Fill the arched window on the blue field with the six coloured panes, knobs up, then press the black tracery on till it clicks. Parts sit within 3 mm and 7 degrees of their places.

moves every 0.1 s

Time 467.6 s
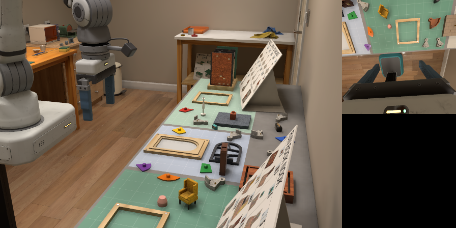C521 R458574452500600500474500404110e395473505

R500500500500500500460
R502502502500502500460
R505507505500505500460
R511515510500511500460
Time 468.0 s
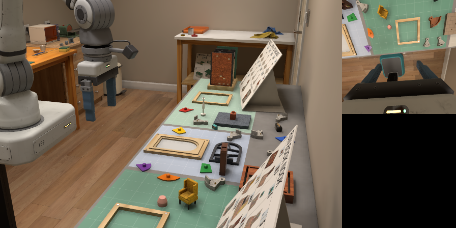C521 R459576453500600500468500405093e396473505

R517523515500517500460
R522530520500522500460
R525535523500526500460
R527537524500527500460
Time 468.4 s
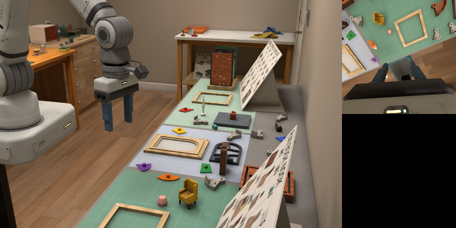C521 R469589462500600500439499421057e404476503

R527537524500527500500
R527536524500527499500
R527536524500527499500
R527536524500527500500
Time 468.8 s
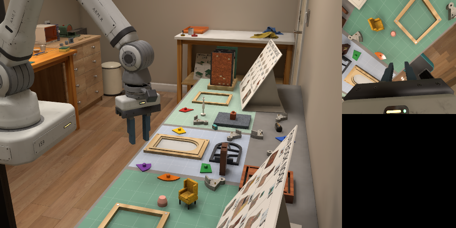C521 R481604472500600500413499451030e418482501

R527537524500528500500
R526537524500528499500
R526536524500527499500
R525535522500526499500
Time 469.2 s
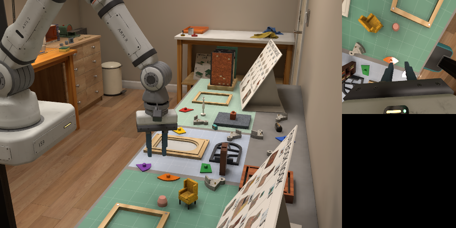C521 R491618481499600500401499484030e433491501

R523534520500524499500
R517527515500519499500
R510518509500512499500
R503509504500506500500
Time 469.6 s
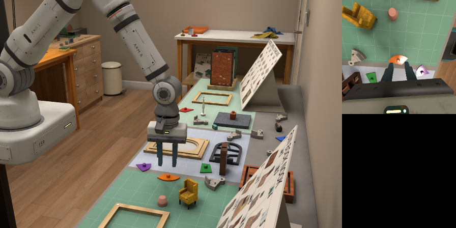C521 R498630487500600500401500513030e443499503

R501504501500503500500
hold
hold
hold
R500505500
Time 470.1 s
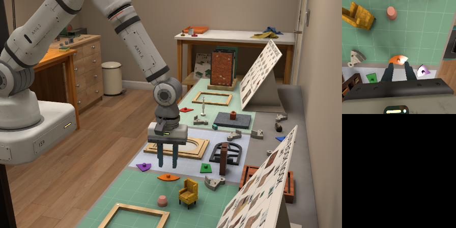C521 R498631487500600499401500515030e443500503

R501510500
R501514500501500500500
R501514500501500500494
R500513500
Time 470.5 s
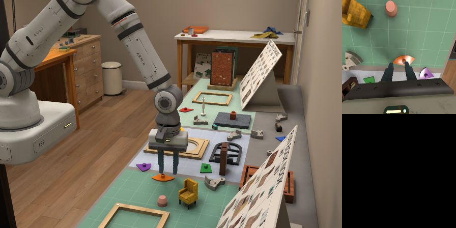C521 R499637487500600500401500515029e446503502

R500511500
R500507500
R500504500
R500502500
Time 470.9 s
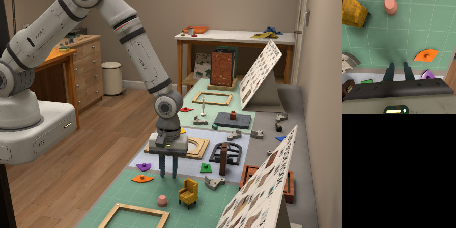C521 R499640487500600500401500515024e448505501

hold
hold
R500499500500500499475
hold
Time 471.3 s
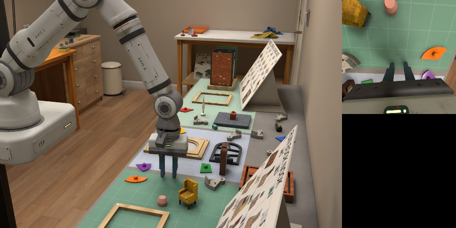C521 R499640487500600500401500515024e448505501

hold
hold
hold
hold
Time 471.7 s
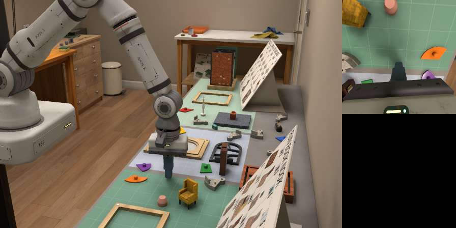C521 R499640487500600500401500515000e448505501

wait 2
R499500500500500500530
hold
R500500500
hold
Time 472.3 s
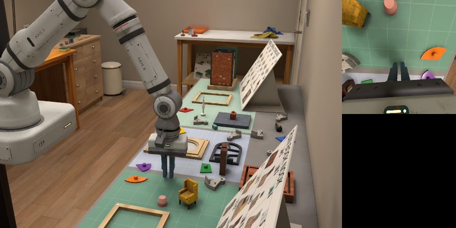C521 R499640487500600500401500515013e448505501

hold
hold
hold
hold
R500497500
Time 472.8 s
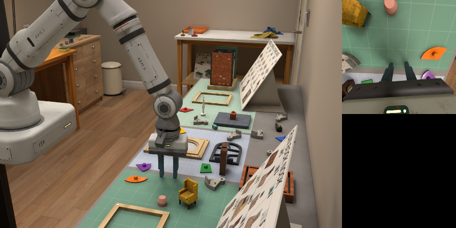C521 R499640487500600500401500515030e448505501

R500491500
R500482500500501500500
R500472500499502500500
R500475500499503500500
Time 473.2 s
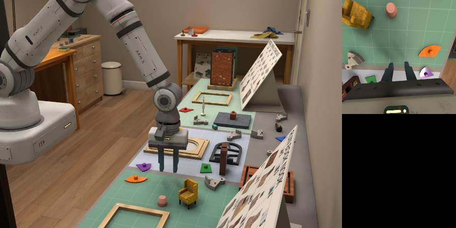C521 R499633487500600500401500516030e444501502

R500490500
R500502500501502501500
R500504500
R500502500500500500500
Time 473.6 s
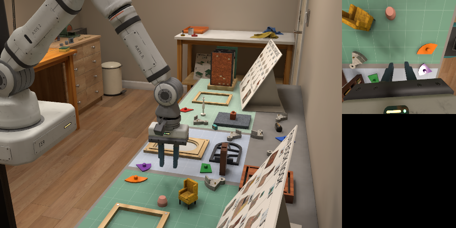C521 R499631487500600500402500519030e443500503

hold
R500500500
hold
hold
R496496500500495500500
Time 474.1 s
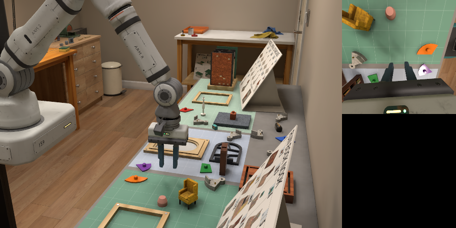C521 R499631487500600500402500519030e444500503

R490493499500489500500
R480493498500481500500
R472495497500474500500
R469498496500471500500
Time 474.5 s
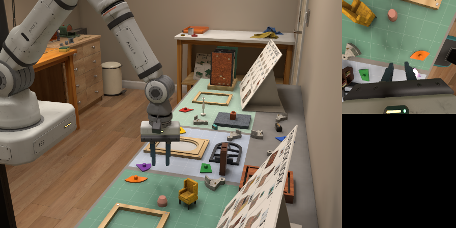C521 R491629486500600500400500492030e439496502

R468499496500471500500
R469501497500472500500
R470502497500473501500
R477504498500478501500
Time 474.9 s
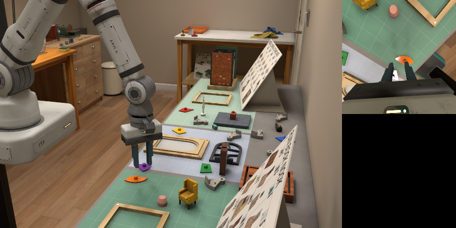C521 R478629485500600500412500453030e433491501

R486506499500485500500
R493505499500492500500
hold
R499501500
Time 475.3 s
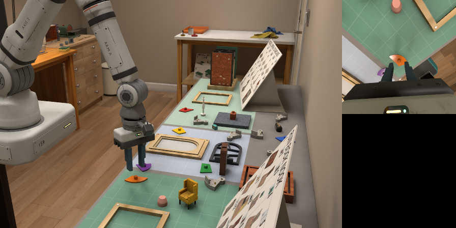C521 R474631484500600500420500440030e433491500

hold
hold
hold
R500504500
R499509500500499500500
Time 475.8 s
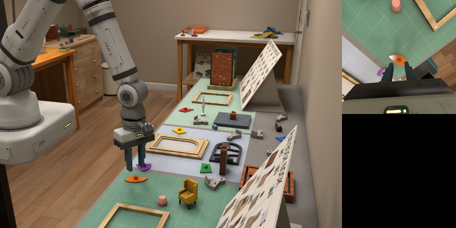C521 R474632485500600500420500441030e433492500

R499514501
R500515501500500500495
R500513500
R500510500
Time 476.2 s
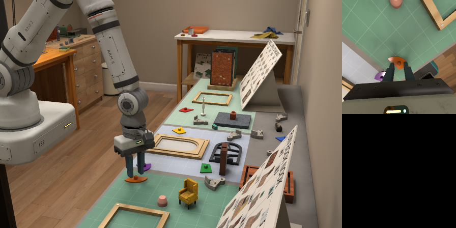C521 R474638485500600500420500440025e437495499

R499507500
R500505500
hold
R500500500
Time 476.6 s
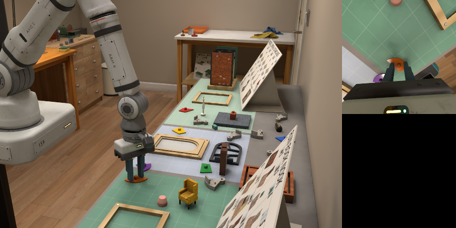C521 R474640485500600500420500440025e439497498

R500500500500500500475
R500500500
hold
hold
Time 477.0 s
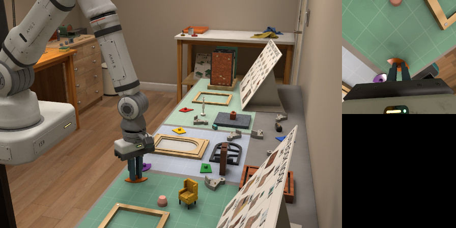C521 R474640485500600500420500440011e439497498

hold
hold
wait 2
R500493500
R500484501
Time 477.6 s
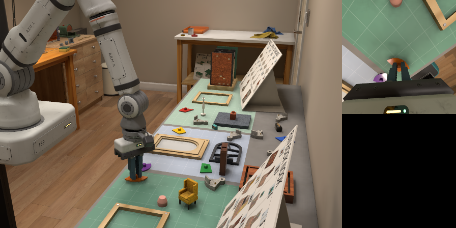C521 R474638485500600500420500440010e438496498

R503472505500498500500
R508464511500496500500
R518464521500495500500
R526471531500495500500
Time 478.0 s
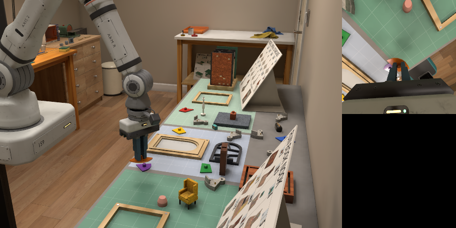C521 R479624491500600499423500436010e431489504

R532482538500495501500
R534490541501495500500
R534495542501495500500
R534498543501494500500
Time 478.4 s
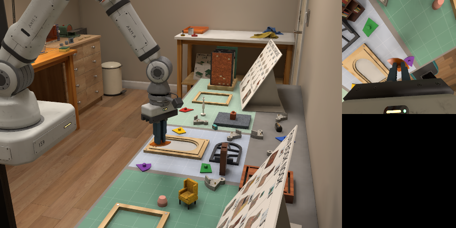C521 R492620506500600500428500431010e434490514

R534500543500494500500
R535502542500495499500
R534506541501495499500
R532512540501495500500
